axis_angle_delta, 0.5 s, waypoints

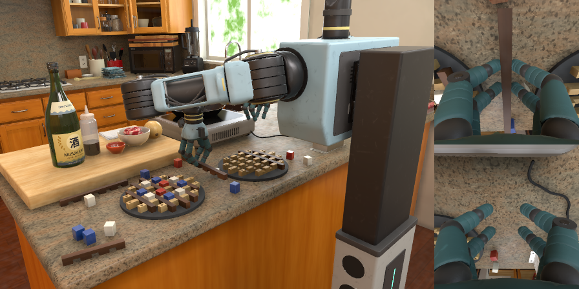R 534 -234 120, -1 0 -100, 3 -100 0, 34, tips 19 -25 131, 19 25 131, -19 25 131, -19 -25 131. L 443 150 52, 0 -1 -100, -5 -100 1, 8, tips 19 11 130, 19 -13 130, -19 -12 130, -19 12 130. Base. Camera -427 784 469, 73 -61 -32, -65 -76 -2

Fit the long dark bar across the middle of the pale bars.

right position: 0.0 -0.1 0.0; gripper: 3.4; thumb: 0.0 0.0 0.0; index: 0.0 0.0 0.0; middle: 0.0 -0.1 -0.1; ring: 0.0 0.0 0.0
left position: -3.4 -13.2 2.5; rotation: 0.08 0.03 1.00 3.2; gripper: 0.0; thumb: 0.0 -1.3 -0.6; index: 0.0 2.1 -1.1; middle: 0.0 2.1 -1.1; ring: 0.0 -2.1 -1.0
base: 0.0 0.0 0.0
